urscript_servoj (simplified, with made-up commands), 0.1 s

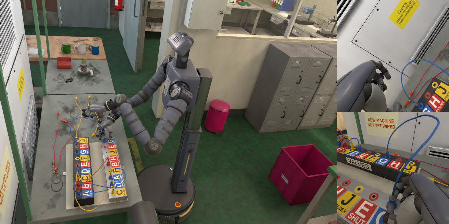R joints 29 3 -54 85 24 -46 48, 500 178 40, -11 58 -80, 95 31 9, 6, tips 20 31 107, 18 59 108, 6 45 62, -10 43 56, -22 42 51. L joints 35 42 -24 122 24 -82 23, 579 253 255, 37 16 -92, -92 21 -33, 35, tips 16 -12 111, 15 -81 112, 6 -44 74, -10 -40 66, -22 -40 59. Torso joints 780. Base. Camera 430 1573 1237, -18 -81 -55, -98 12 14
right: servoj([0.5063, 0.0469, -0.9382, 1.4861, 0.4244, -0.8089, 0.8294])
right: rq_move(238)
right: set_thumb([0.020, 0.031, 0.107])
right: set_index([0.018, 0.059, 0.108])
right: set_middle([0.006, 0.045, 0.062])
right: set_ring([-0.010, 0.043, 0.056])
right: set_little([-0.022, 0.042, 0.051])
left: servoj([0.6115, 0.7282, -0.4168, 2.1278, 0.4177, -1.4252, 0.3932])
left: rq_move(161)
left: set_thumb([0.016, -0.012, 0.111])
left: set_index([0.015, -0.081, 0.112])
left: set_middle([0.006, -0.044, 0.074])
left: set_ring([-0.010, -0.040, 0.066])
left: set_little([-0.022, -0.040, 0.059])
set_torso([0.780])
set_base([0.000, 0.000, 0.0000])

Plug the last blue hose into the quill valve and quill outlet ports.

right: servoj([0.5546, 0.0111, -0.9711, 1.5012, 0.3260, -0.9734, 0.8755])
right: rq_move(232)
right: set_thumb([0.020, 0.029, 0.107])
right: set_index([0.018, 0.062, 0.108])
right: set_middle([0.006, 0.045, 0.064])
right: set_ring([-0.010, 0.042, 0.057])
right: set_little([-0.022, 0.041, 0.052])
left: servoj([0.6087, 0.7287, -0.4163, 2.1280, 0.4166, -1.4223, 0.3938])
left: set_thumb([0.015, -0.012, 0.110])
left: set_index([0.015, -0.082, 0.112])
left: set_little([-0.021, -0.040, 0.059])
set_base([0.000, 0.000, 0.0004])
